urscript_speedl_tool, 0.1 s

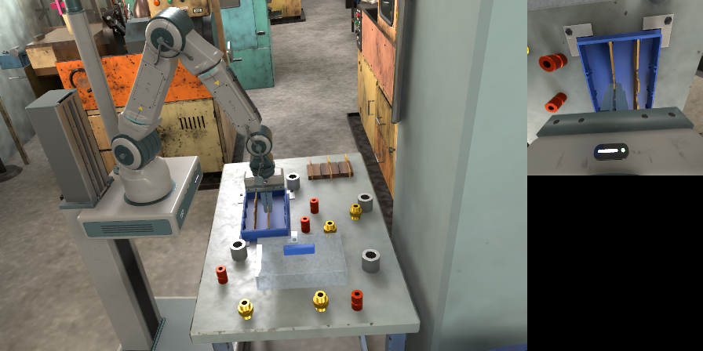R -70 743 1034, 0 100 -1, -100 0 3, 2. Base. Camera 796, -6 52 85, 99 11 0

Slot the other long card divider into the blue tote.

speedl(in_tool([-0.002, 0.009, 0.028, 0.00, 0.00, 0.00]), a=5)
rq_move(255)
set_base([0.000, 0.000, 0.00])
